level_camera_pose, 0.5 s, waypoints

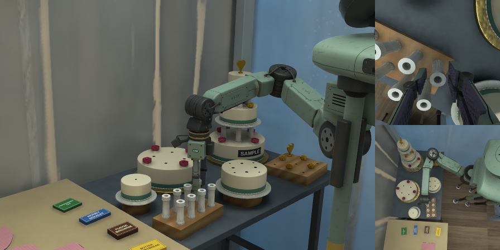R 45 627 1418, 0 100 1, 23 -1 97, 38. Base. Camera 727, 1 30 96, 100 -2 0
R511657604500600501523499597038 B500500500

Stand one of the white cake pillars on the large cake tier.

R511657605500600501523499597022
